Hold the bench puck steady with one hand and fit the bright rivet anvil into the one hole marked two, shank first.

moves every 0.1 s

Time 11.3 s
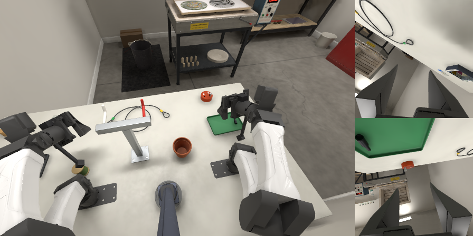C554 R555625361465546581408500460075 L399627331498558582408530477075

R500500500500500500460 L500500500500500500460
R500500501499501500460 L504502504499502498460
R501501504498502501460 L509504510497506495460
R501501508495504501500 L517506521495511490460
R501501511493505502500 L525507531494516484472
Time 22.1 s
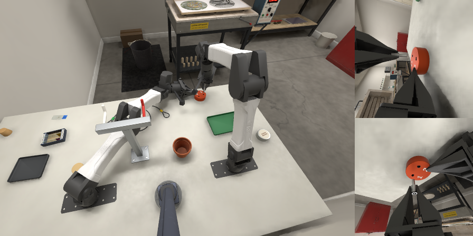C554 R538639409518591536409502541013 L530646409594520528478597505000

hold
R499498500
R499498500500500500500
hold
hold
R499500499500493501500
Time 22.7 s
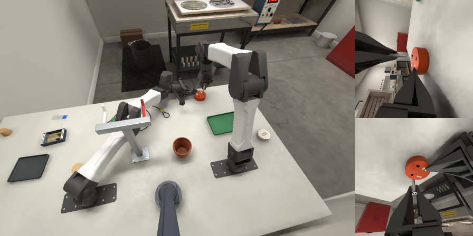C554 R537638409518591537409502540013 L530646409594520528478597505000

R499500499499485502500
R497500498498474503500
R496499498498466504500
R496499497498459505500
R495499498499454506500
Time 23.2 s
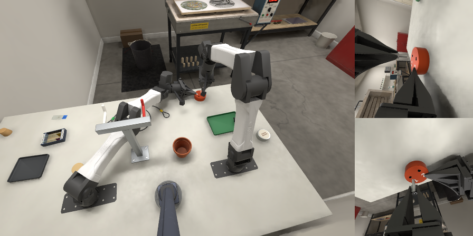C554 R536639408498593537400498499013 L530647409594520528478597505000

R495500498500452508500
R495500499501452508500
R495501498501452509500
R495502498501452509500
R494502497501451510500
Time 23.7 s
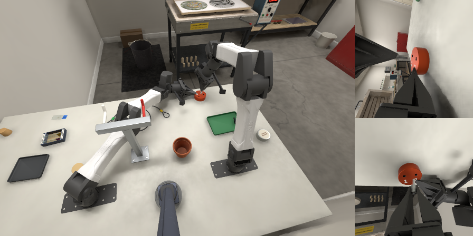C554 R534639407463590521430487430013 L530647409594520528478597505000

R494503497502452511500
R494504497502457510500
R495504498502463509500
R496503499502472508500
R497502499501481506500
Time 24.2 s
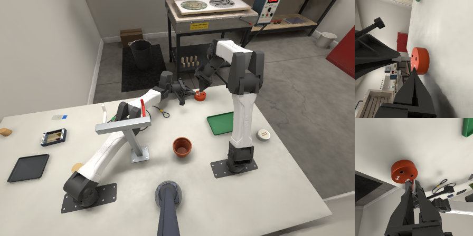C554 R532641406445583493489485402013 L530647409594520528478597505000

R497502499501489504500
R498501500501494502500
hold
R499500500
R499500499499499501500
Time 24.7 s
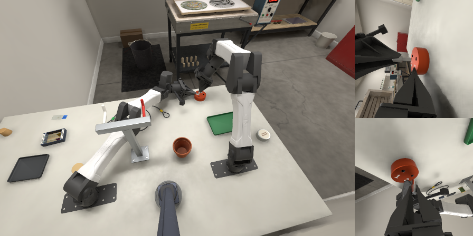C554 R532641406444582488500486401013 L530646409594520528478597505000

hold
hold
R499502498
R498504496499499500500
R498505496
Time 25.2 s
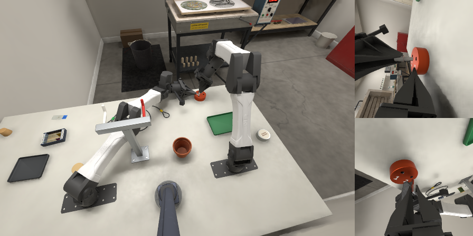C554 R531642405444582487501484401013 L530646409594520528478597505000

R500504499500499500500
R500503500
R499502500
hold
hold
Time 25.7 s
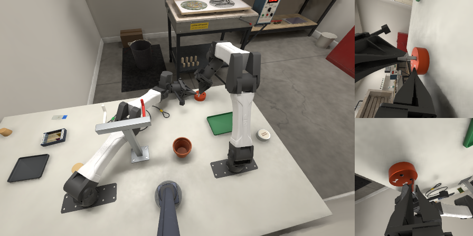C554 R531643404444582486501484401013 L530646409594520528478597505000

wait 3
R500501501501499500500
R501502502502498500500
R502502503
R503503503
R503503504
R504503504
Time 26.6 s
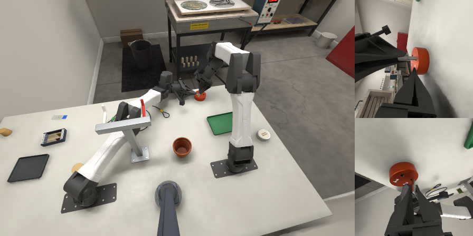C554 R532644405444582486502485401013 L530646409594520528478597505000

R505503505
R505502505
R504502504502500497500
R503502504504500495500
R502502503507500491500
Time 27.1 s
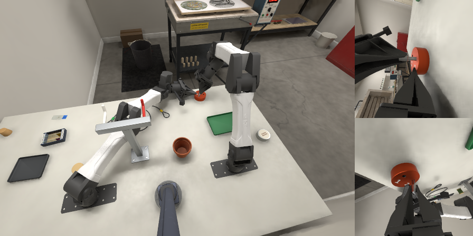C554 R535649400445582487502485401013 L533651404594520528478597505000

R502502502509499489500
R502503501511500487500
R501504500511500487500
R500504500509500488500
R499504499507500491500
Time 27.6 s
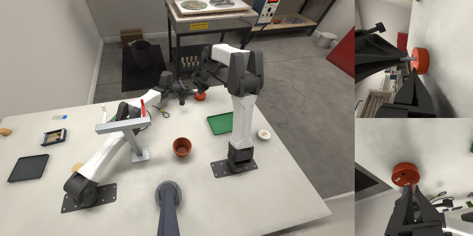C554 R531644405458591498501499400013 L530646409594520528478597505000

R499504498504500494500
R498503498
hold
hold
hold
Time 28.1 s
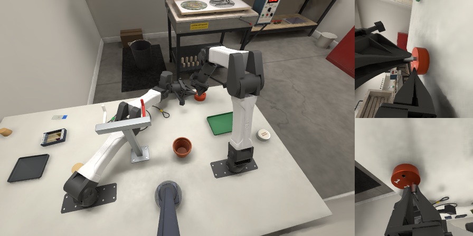C554 R531646405463593502502502400013 L530646409594520528478597505000

R500503499
R500506499
R500508499
R500508499
R500507499
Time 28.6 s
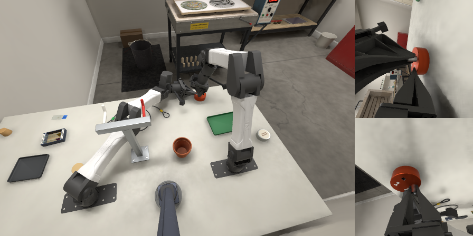C554 R531648405463593502502503400013 L530647409594520528478597505000

R500506499
hold
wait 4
R500504500500500500510
R500503500500500500508
R500502500
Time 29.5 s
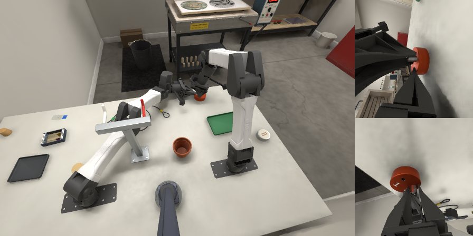C554 R531649405463593502502503400021 L530646409594520528478597505000

R500499500
R500496500
R500492500 L498517499
R500485500 L497509499
R501477500 L497499499
